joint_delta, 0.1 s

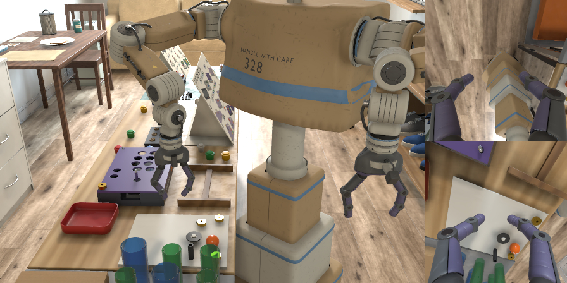R joints 89 15 -113 100 -67 -6 28, 345 -148 97, 0 0 -100, -83 55 0, 37, tips 0 -27 146, 0 27 147. L joints 119 64 -122 138 -77 3 -68, 262 363 212, 0 0 -100, 67 -75 0, 78, tips 0 48 146, 0 -47 147. Torso joints 591. Base. Camera 1067 628 749, -68 -60 -43, -65 76 -2

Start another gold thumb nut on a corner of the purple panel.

R498466491486509503421501t500500500i500501500 L500500500500500500500501t500500500i500499500 B500500500
